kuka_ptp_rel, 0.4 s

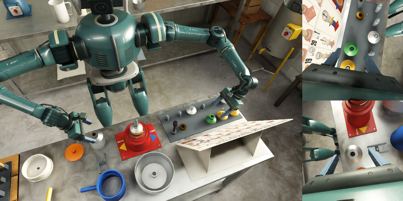R joints 109 73 -124 126 -73 51 -48, 347 -201 120, 1 49 -87, 100 0 0, 92. L joints 60 75 -70 77 -65 82 -95, 429 437 84, -2 -50 -87, -100 1 1, 70. Torso joints 414. Base. Camera 844 -93 926, -57 21 -80, 35 94 1

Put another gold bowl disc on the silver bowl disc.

R: PTP_REL {A1 -0.11, A2 -0.07, A3 -0.06, A4 -0.04, A5 -0.09, A6 -0.14, A7 0.00}
L: PTP_REL {A1 2.14, A2 -2.20, A3 -3.30, A4 -12.01, A5 1.36, A6 3.10, A7 -9.38}
SET_torso({t1 0.9})
